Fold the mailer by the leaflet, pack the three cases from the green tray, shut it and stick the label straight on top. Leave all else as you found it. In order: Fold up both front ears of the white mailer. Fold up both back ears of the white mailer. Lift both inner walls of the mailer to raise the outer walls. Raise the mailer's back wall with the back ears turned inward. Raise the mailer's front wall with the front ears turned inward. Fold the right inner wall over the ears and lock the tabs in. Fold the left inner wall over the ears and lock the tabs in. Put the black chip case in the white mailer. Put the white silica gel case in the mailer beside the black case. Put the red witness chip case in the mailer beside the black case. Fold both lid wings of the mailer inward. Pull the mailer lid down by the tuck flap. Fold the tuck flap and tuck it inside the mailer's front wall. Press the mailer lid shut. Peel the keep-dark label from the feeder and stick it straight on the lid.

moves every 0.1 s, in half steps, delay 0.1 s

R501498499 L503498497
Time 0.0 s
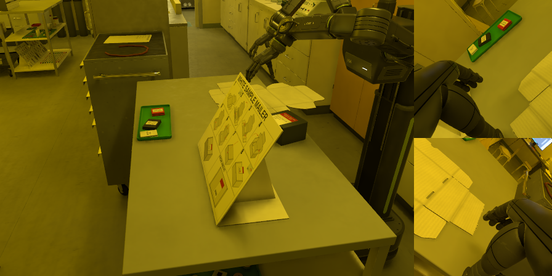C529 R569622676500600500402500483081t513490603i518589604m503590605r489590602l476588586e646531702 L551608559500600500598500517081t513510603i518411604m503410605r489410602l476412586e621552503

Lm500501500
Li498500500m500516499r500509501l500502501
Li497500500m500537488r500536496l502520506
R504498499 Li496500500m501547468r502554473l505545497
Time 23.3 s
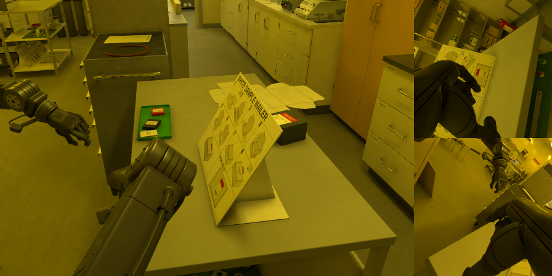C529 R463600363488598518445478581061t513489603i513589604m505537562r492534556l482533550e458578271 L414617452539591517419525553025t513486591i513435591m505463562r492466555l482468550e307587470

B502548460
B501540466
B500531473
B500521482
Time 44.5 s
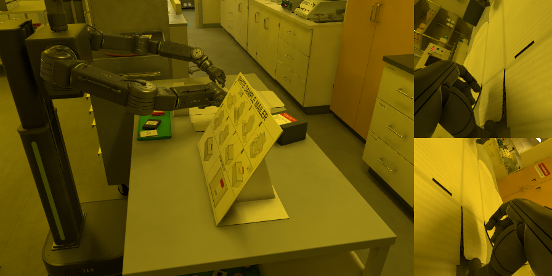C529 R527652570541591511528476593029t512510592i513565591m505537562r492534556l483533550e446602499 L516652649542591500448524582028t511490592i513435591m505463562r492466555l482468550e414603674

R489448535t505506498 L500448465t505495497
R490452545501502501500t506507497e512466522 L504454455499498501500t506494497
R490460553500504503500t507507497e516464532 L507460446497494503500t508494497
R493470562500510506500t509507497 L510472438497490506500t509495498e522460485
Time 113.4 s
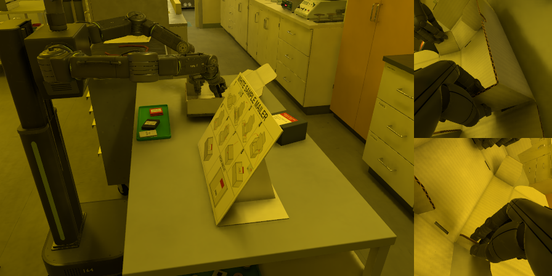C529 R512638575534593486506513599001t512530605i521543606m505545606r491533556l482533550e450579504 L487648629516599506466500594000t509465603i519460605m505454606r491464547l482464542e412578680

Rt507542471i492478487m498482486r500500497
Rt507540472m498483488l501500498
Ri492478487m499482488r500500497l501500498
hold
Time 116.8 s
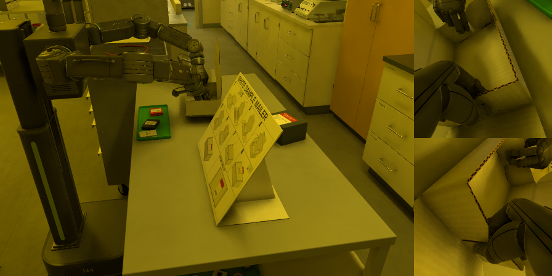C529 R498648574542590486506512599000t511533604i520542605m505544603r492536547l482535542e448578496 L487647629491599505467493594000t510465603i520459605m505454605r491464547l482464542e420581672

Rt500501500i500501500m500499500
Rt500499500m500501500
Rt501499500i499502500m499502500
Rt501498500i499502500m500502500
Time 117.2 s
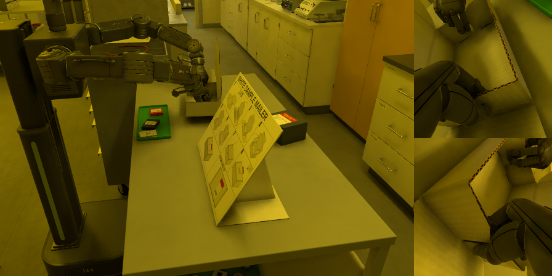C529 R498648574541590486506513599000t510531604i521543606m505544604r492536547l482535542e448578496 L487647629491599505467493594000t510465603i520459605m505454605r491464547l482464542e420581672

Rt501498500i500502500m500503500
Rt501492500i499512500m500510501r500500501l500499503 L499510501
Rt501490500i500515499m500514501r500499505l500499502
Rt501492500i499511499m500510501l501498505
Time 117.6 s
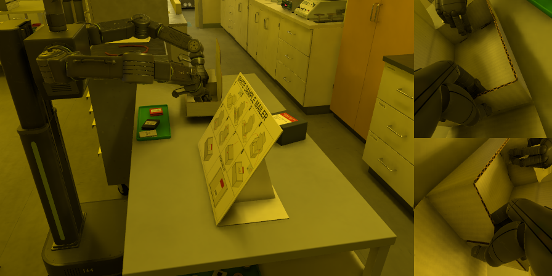C529 R498649574541590485507513599007t511528604i520547606m505549604r492536548l482535543e448578496 L488647629491599505467493594000t510465603i520459605m505454605r491464547l482464542e420581672

Rm500503501r500499503l500499502
Rr500500502l501498503
Rm500499500l501499502 Li495518489m498524483
Rr500500502l501499502
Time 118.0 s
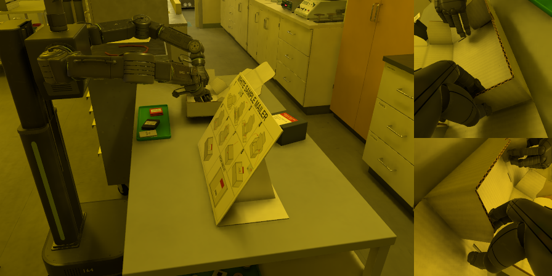C529 R498649574541590485506513599025t512521604i519558605m505558605r492534552l482533547e448578496 L488648629489599504466492594000t510465603i520459605m505454605r491464547l482464542e420581672

hold
R497492500r500500502l500500501
R497478500
R497460500
R497442500r500499501l500501501e496470496
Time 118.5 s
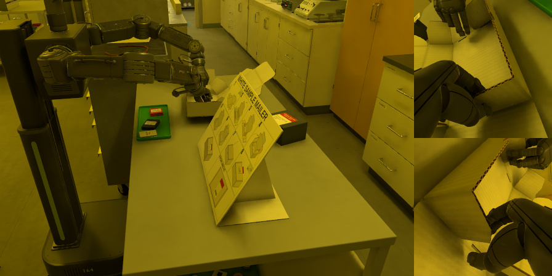C529 R498648574541590485507513599025t512520604i519558605m505558605r492534555l482532549e448577496 L488648629489599504466492594000t510465603i519459605m505454605r491464547l482464542e420581672

R494430497504502502500e492464488
R492422491510506505500
R486424485518510510500
R479432481526516516500
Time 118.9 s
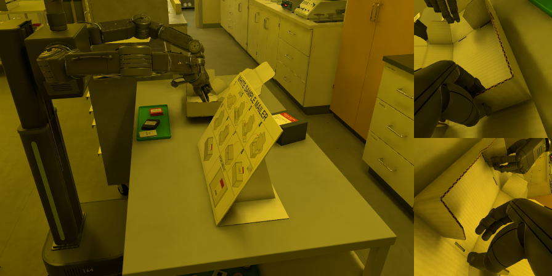C529 R497636574540591487508511599025t512520604i519558605m505558605r492533556l482533550e446571493 L488648629489599504466492594000t510465603i519458605m505454605r491464547l482464542e420581672

R477438478532520519500
R474444475535522519500
R474444475535520519500
R474446475535520519500
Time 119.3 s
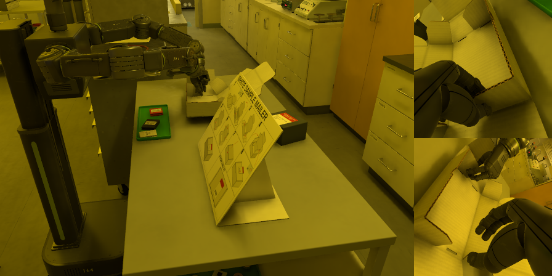C529 R493624570528596502520492598025t512520604i519558605m505558605r492533556l482533550e440570481 L488648629489599504466492594000t510465603i519458605m505454605r491464547l482464542e420581672

R478456480529516516500
R486474488518510510500 Li495518491m498523484
hold
hold
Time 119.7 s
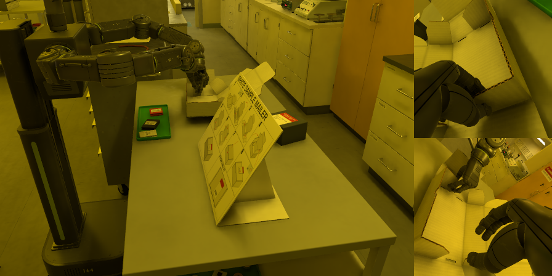C529 R490617567521597514529480593025t512520604i519558605m505558605r492533556l482533550e437571476 L488648629489599504466492594000t510465603i519458605m505454605r491464547l482464542e420581672

Li494519489
hold
R500516506493498501500e512494519
R505550520480492508500e530502543
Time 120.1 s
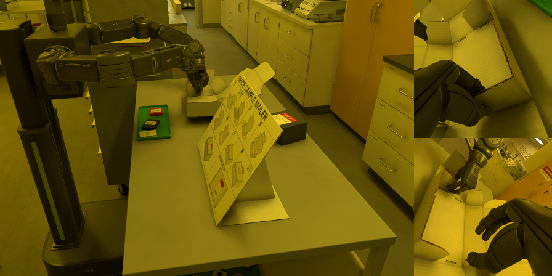C529 R490617567520597515530480593025t512520604i519558605m505558605r492533556l482533550e437571476 L488648629489599504466492594000t510465603i520459605m505454605r491464547l482464542e420581672

R509580530471488510500e543508566
R509594533470488512500e546518575
R506592524477490508500e535522560
R501580513e523530539
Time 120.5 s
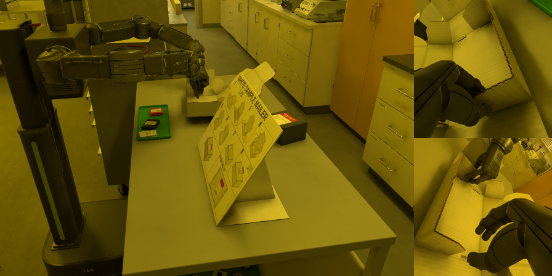C529 R491631572513599501524496597025t512520604i519558605m505558605r492533556l482533550e443572485 L488648629489599504466492594000t510465603i520459605m505454605r491464547l482464542e420581672

R498572504494498500500
R497570500
R499558499
R497536500
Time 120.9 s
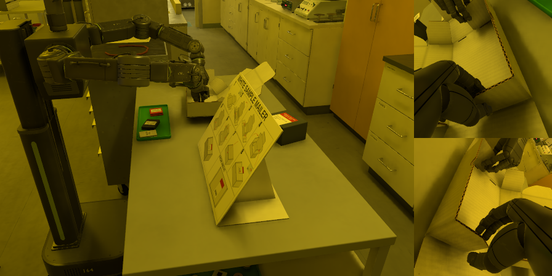C529 R491644573512599497523500597025t512520604i519558605m505558605r492533556l482533550e446577490 L488648629489599504466492594000t510465603i520459605m505454605r491464547l482464542e420581672

hold
hold
hold
Rt500502500i501499500m500498500
R500498500t500505500i501497500m500496500
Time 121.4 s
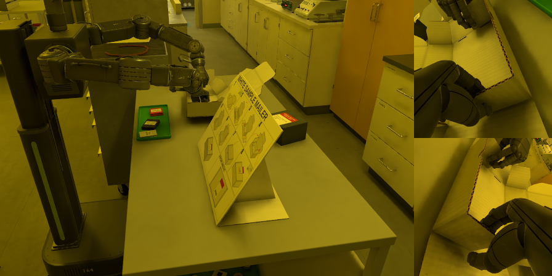C529 R491647573513599497523500597025t512520604i519558605m505558605r492533556l482533550e446580490 L488648629489599504466492594000t510465603i520458605m505454605r491464547l482464542e420581672

Rm500496500
Rt500504500i500496500m500495500
Rt500504500i500496500m500495500
Rt500504500m500495500
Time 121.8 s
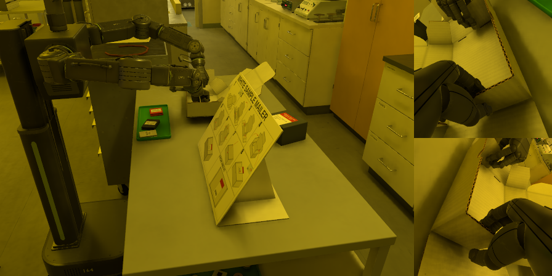C529 R491647573513599497523500597015t512525604i520555605m505552605r492533556l482533550e446580490 L488648629489599504466492594000t510465603i520458605m505454605r491464547l482464542e420581672

Rt500504500i500496500m500495500
Rt500504500i500496500m500495500
Rt500504500i500496500m500501500
Rt500504500i500496500m500501499
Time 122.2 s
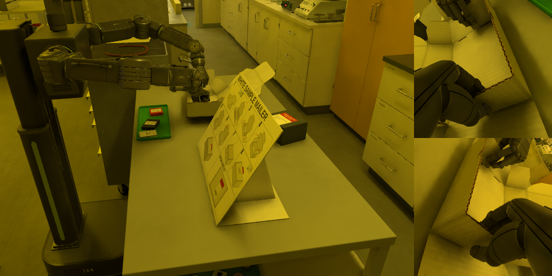C529 R491647573513599497523500597006t513530604i520550605m505548606r492533556l482533550e446580491 L488648629489599504466492594000t510465603i520458605m505454605r491464547l482464542e420581672

Rt500504500i500496500
Rt500504500i500496500
Rt500501500i499495500
Rt500501499i499497500
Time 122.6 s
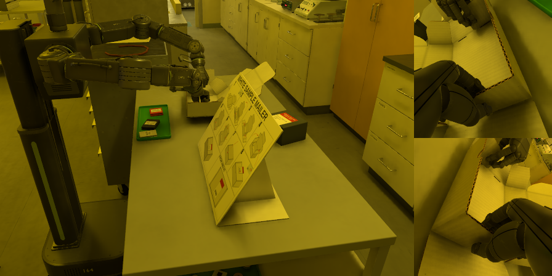C529 R491647573513599497523500597002t512533605i521546605m505550605r492533556l482533550e446580490 L488648629489599504466492594000t510465603i520458605m505454605r491464547l482464542e420581672

Rt502516493i498494497m499493497r500500498l500500499
Rt504531483i497487493m499486493l500500498
Rt507540472i495481488m499481489r500500497
Rt507538473i494482489l501500498
Ri493483490r500500497l501500498
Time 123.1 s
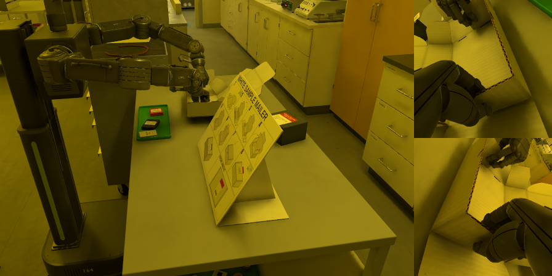C529 R491647573513599497523500597000t512536604i522543604m505548604r492533554l482533548e446580490 L488648629489599504466492594000t510465603i520458605m505454605r491464547l482464542e420581672

hold
Rt509537474i495482490r500500498l500500498
Rr500500498l500500498
Lt514465477i495516492m498518489
R499504501m500481489r500500498l500500498 Lt506485494i498506497m499508496
R500508503 L497500500t500501500i500499500m500499500
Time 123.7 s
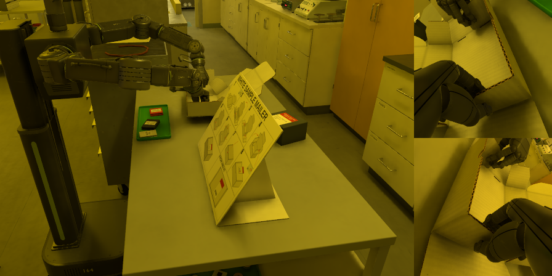C529 R491647573513599497523500597000t511536603i520543604m504548604r492533550l482533545e446580490 L488648629489599504466492594000t510465603i520458605m506454605r491464547l482464542e420581672

R500510503 Lt500501500i500499500m500499500
Rr499501499l500501499 L499496501t501502500i500498500m500498500
L499482501t501501500i500498500m500498500
L499460501499500499500t502504500i501494500m500495500r500500501l500500501
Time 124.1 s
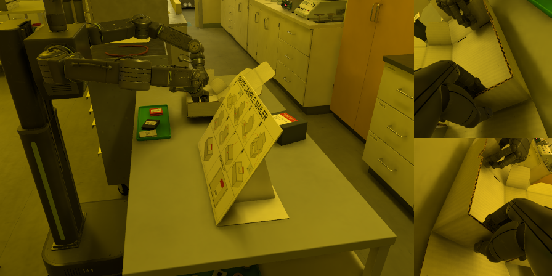C529 R491648573513599497523500597000t511536603i520543604m504548604r492534548l482534543e446580491 L487648629489599505466492594002t509468604i520456605m506452606r491464547l482464542e420580672

L497434506490502493500t502510500i500488500m500490500r500502503l500501503e484472518
Rr500501499l500501500 L495412510483502485500t502512501i500486500m500489500r500503504l501502505
R499508501499500501500 L492400521475504479500m500493500r500501504l501503504
L491400531471504475500r500500503l500501504
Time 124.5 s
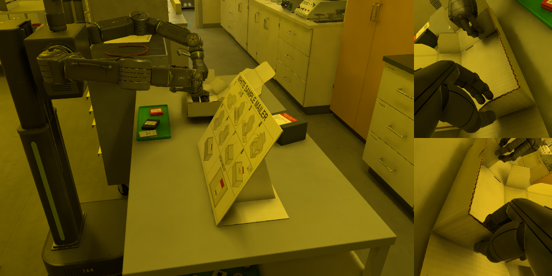C529 R492648573513599497523500597000t511536603i520543604m504547604r491534548l482534543e446580491 L487638630493600500467497594019t511476604i520446605m506443605r491465550l482466545e417576675

L491422555470506474500t501502500r500500503l500501503
L493448580471510472500l500500501e445522547
L494474602473512471500r500500502l500500501e452538540
L495490609475514471500r500500502e464546531
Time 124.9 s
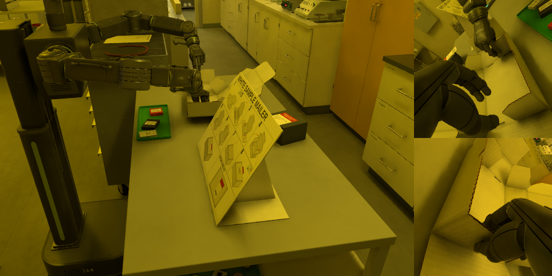C529 R492648573513599497523500597000t511536603i520543604m504547604r492535547l482535543e446581491 L486623637509598484471518594028t512481604i520441605m506441605r492466554l482467549e407577685

R499508499t510538473r500501500 L494510593479512475500
L497526566484510480500l501500501
L499542528
L501550499495502494500e500540494
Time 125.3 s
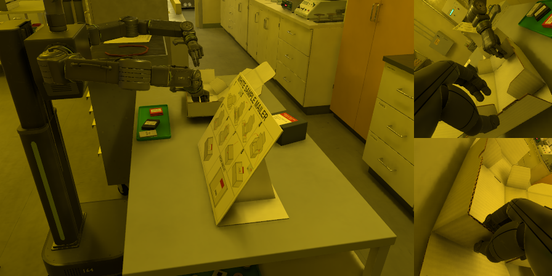C529 R492648573513599497523500597000t511536603i520543604m504548604r492535547l482535543e446581491 L486624654523593469483535592028t512481604i520441605m506441605r492466556l482467550e402585689

L501554480e502538493
L501552475e507540490
L501536480
L500518489
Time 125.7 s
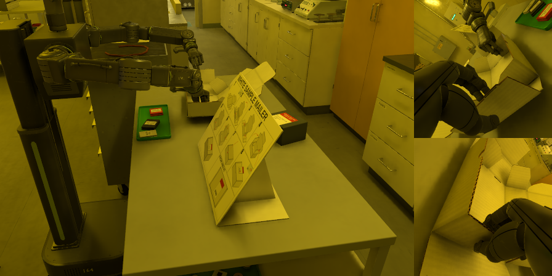C529 R492648573513599497523500597000t511536603i520543604m504548604r492536547l482535543e446581491 L486633652525591467485537591028t512481604i520441605m506441605r492466556l482467550e402591688

hold
hold
hold
Lt500495500i500505500m500506500
hold
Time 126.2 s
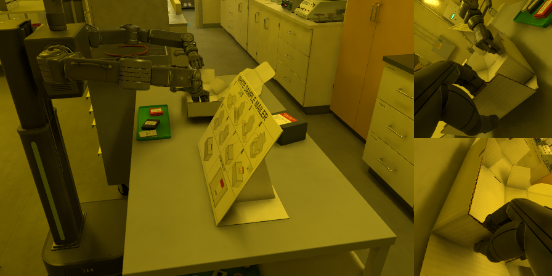C529 R492648573513599497523500597000t511536603i520543604m504548604r492536547l482535543e446580491 L487635651525591467485537591028t512481604i520441605m506441605r492466556l482467550e402593688

Li500505500m500506500
Lt500496500i499505500m500506500
Rt511538473i495482489m499481488 Lt500496500i500505500m500506500
Lt500496500i500505500m500506500
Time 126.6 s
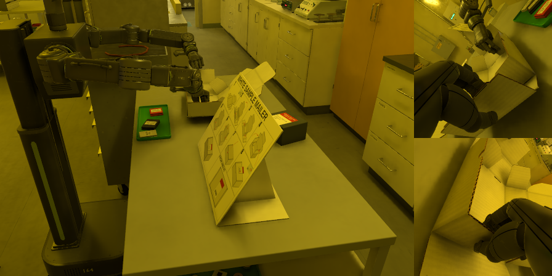C529 R492648573513599497523500597000t511536603i520543604m504548604r492536547l482535543e446580491 L487635651525591467485537591015t513475604i520447605m506449606r492466556l482467550e402593688

Lt500496500i500506500m500506500
Lt500496500i500506500m500506500
Lt500496500i500506500m500505499
Lt500496500i500505500
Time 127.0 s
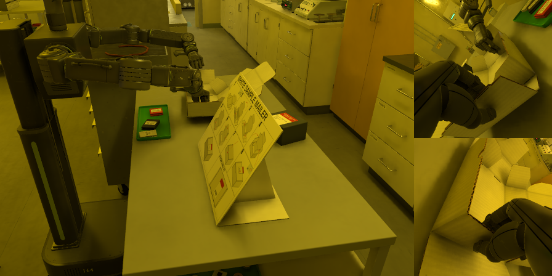C529 R492648573513599497523500597000t511536603i520543604m506547604r492536547l482535543e446580491 L487635651525591467485537591003t513471604i520454606m506455606r492466556l482467550e402593688

Lt500495499i499503499m499504498
Lt502479491i497510495m498512494r500500498l500500498
Lt505465479i495516490m497519488
Lt507461473i495519488m497521485r500500497
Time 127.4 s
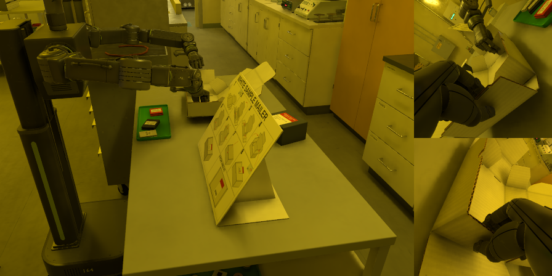C529 R492648573513599497523500597000t511536603i520543604m506547604r492536547l482535543e446580491 L487635651525591467485537591000t513468604i520458605m507457606r492466555l482467549e402593688

Li494519489m495522485l501500498
Lt507463474m496523484r500500498
L499496493497500500500t507463475r500500498l501500498
L501486480490502498500i494520489r500500498l500500498
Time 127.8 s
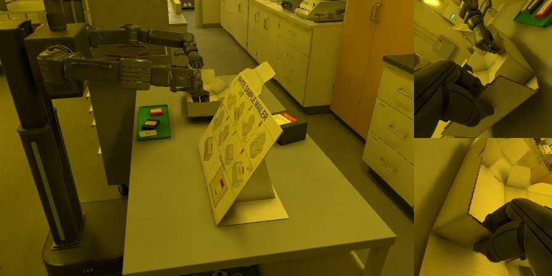C529 R492648573513599497523500597000t511536603i520543604m506547604r492536547l482535543e446580491 L487635651525591467485537591000t512466603i520458605m506457606r492466552l483467547e402593688

L500478465485502495500e502522496
L501474452480504494500i494519489r500500498l500500498e503532492
L502474446482504495500e505530490
L502470446
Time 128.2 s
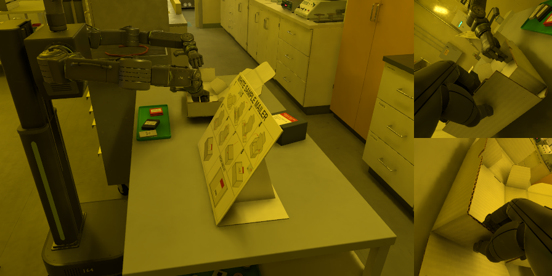C529 R492648573513599497523500597000t511536603i520543604m506547604r492536547l482535543e446581491 L487631645526587459487546588000t511467603i520459605m506457606r492466550l482467545e402596687

L502470443497502500500t509462474r500499498l500499499
Rt512538473i495483490m498481488 L502476441507500502500
L503482442515498505500
L501488452525496506500
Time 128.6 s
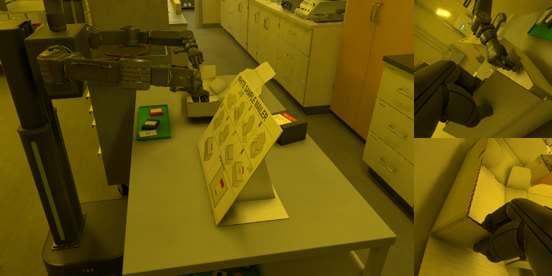C529 R491648573513599497522500597000t511536603i520543604m506548604r492536547l482535543e446581491 L487625637526587459487545588000t511466603i520459605m506457606r492465548l482466544e403595687

L501492460532494508500t509463475m497524482r500499499l500499499
L501494469532494508500
L501494472531494507500
L501496475525496506500
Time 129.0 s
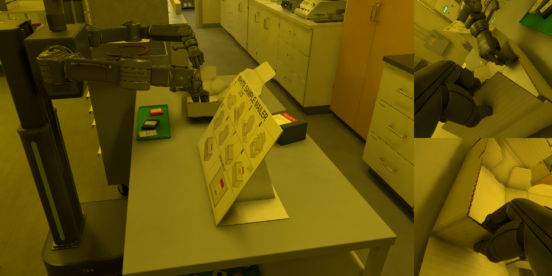C529 R491648573513599497522500597000t511536603i520543604m505548604r492536547l482535543e446581491 L488624631523595477482527595000t511466603i520459605m505457606r492465547l482465543e406590686

L500498486517498503500
L498502507500500500500e499492501
L498504524486502497500e488512508
L498506535479504495500
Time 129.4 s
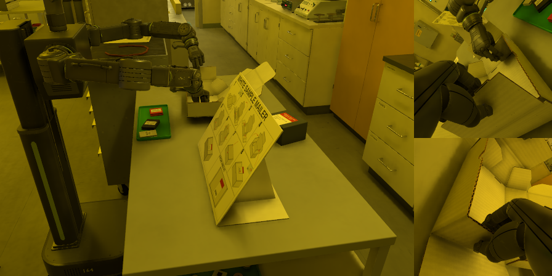C529 R491648573513599497522500597000t511536603i520543604m505548604r492536547l482535543e446581491 L488624630522596485481520596000t511466603i520459605m505457606r492465547l482465543e408586685

L496512540476504495500t510463475m497525480r499499500
L494520547476504495500
L496526548479502495500
L496528545487502498500
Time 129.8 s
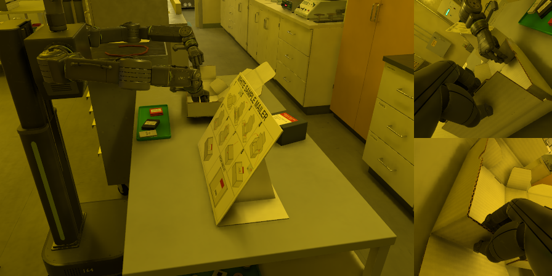C529 R491648573513599497522500597000t511536603i520543604m505548604r492536547l482535543e446581491 L487626637524593471484533593000t511466603i520459605m505457606r491464547l482465543e404591687

L496526531
L498516516
L498508504
hold
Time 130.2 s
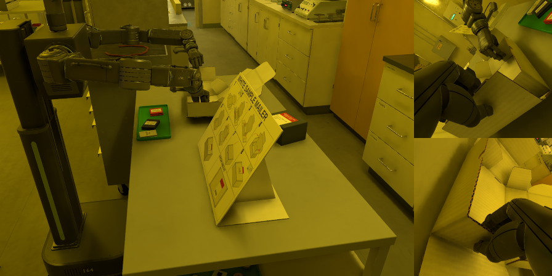C529 R491648573513599497522500597000t511536603i520543604m505548604r492536547l482535543e446581491 L487630643525591467484537592000t511466603i520459605m505457606r491464547l482465543e402594687

hold
Rt513538472m499480487 L499504499t508469482i495515492m497521485
L500506500t503487495i498506497m499509495
L500506500503500500500t500501500i500499500m500499500
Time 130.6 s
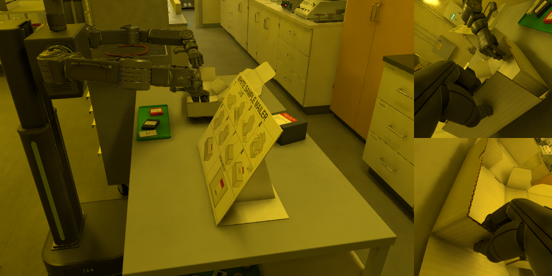C529 R491648573513599497522500597000t511536603i520543604m505548604r492536547l482535543e446581491 L487630643525591468484537592000t511467603i520459605m506457606r491464547l482465543e402594687

L501506501t500501500
L500506503503502500500t500501500i500498500m500499500
L500504503503502500500t500501500i500498500m500498500
L500504503t500504500i500494500m500495499r500500501l500500501
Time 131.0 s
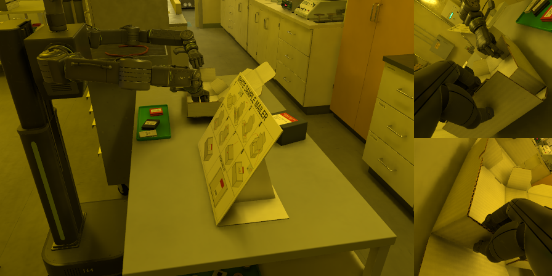C529 R492648573513599497522500597000t511536603i520543604m505548604r492536547l482535543e446581491 L487631644524592469485535592001t511469604i520456605m506454607r491464547l482465543e403594687

L501498501504500502500t501511500i500489500m500487498r500502503l500501503
L500464500514498503500t502514500i500486500m499487498r500501503
L506430495524496505500t501509500m500491499r500501505l501502504e514444498
L527424480534496504500l500500503
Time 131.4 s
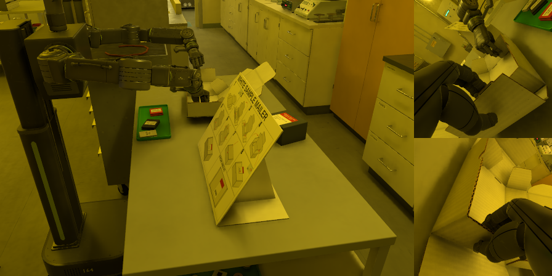C529 R492648573513599497522500597000t511536604i520543604m505548604r492536547l482535543e446581491 L488628644523594474484530594024t512480604i520444605m505442605r491465550l482466545e403593687

L555444462540498501500t500500501r500500503
L581474449542502498500l500500501
L594494442543502496500r500500502l500500501
L589516443540504495500
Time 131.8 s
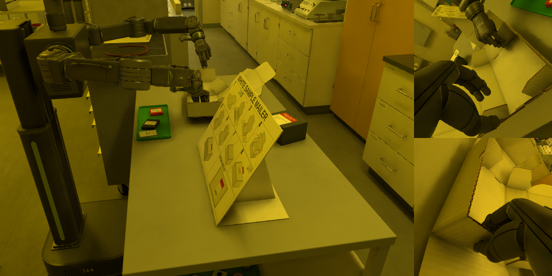C529 R492648573513599497522500597000t511536603i520543604m505548604r492536547l482535543e446581491 L498620639522597496484508598029t512482605i520440605m506440605r491465554l481466548e412583680

L576534453533502497500l501500501
L548552469521502496500r500501501
L522562485e524520464
L504570496
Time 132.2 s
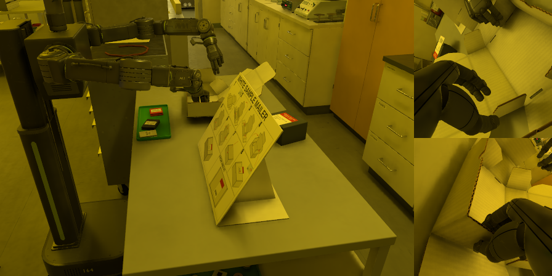C529 R492648573513599497522500597000t511536603i520543604m505548604r492536547l482535543e446581491 L510626632524596513485491598028t512481605i520440605m506440605r491466555l482467549e426581663

L500568500l500501501
L500548500
L499524499
hold
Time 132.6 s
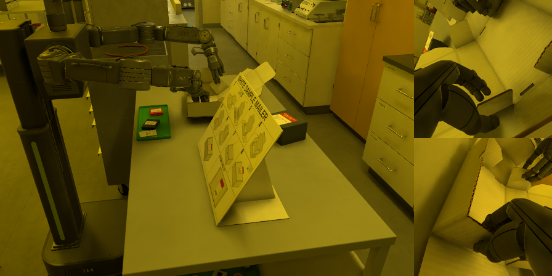C529 R492648573513599497522500597000t511536603i520543604m505548604r492536547l482535543e446581491 L511636632524596513485490598028t512481605i520440605m506440605r491466556l482467550e427586662

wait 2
Rt514538472m499479486
Lt500496500i500502501m500502501
Lt500494500i500504501m500504501
Lt500494500i500505500m500505500
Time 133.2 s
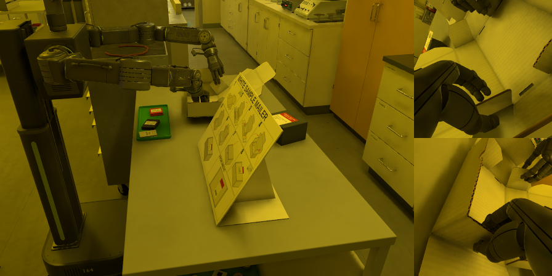C529 R492648573513599497522500597000t512536604i520543604m505548604r492536547l482535543e446581491 L511637632525596513485490598026t512480605i520441606m506441605r491466556l482468550e426586662

Lt500495500i500507500m500506500
Lt500495500i500507500m500506500
Lt500495500i500506500m500506500
Lt500495500i500507500m500506500
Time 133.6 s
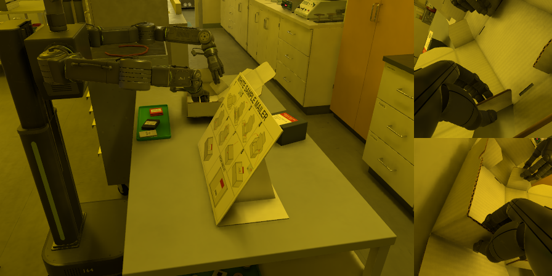C529 R492648573513599497522500598000t512536604i520543604m505548604r492536547l482535543e446581491 L511637632525596513485490598012t512473605i520449606m506448606r491466556l482468550e426586662

Lt500495500i500507500m500506500
Lt500495500i500507500m500506500
Lt500494500m500506500
Lt501491497i498506498m499505498
